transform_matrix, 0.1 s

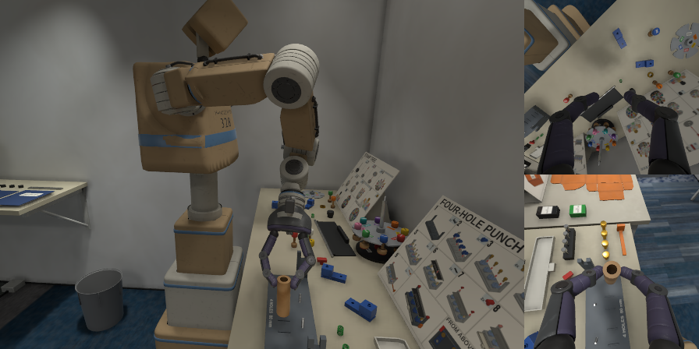R 295 -480 960, -7 -69 -72, -99 11 0, 21, tips 0 -19 146, 0 19 147. L 342 255 1098, 0 0 -100, 57 82 0, 36, tips 0 27 146, 0 -27 146. Base. Camera 283 -941 1291, -7 96 -26, 100 8 1
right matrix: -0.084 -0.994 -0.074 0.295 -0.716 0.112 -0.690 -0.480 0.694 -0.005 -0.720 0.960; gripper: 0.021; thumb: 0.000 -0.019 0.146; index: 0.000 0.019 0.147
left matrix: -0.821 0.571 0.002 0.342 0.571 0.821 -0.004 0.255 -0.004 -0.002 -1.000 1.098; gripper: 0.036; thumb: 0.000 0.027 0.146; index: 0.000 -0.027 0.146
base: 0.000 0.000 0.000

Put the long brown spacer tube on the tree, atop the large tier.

right matrix: 0.072 -0.995 0.065 0.304 -0.721 -0.097 -0.686 -0.416 0.689 0.003 -0.725 0.973; gripper: 0.007; thumb: 0.000 -0.018 0.145; index: 0.000 0.015 0.146
left matrix: -0.821 0.571 0.003 0.342 0.571 0.821 -0.005 0.255 -0.006 -0.003 -1.000 1.099; index: 0.000 -0.026 0.146
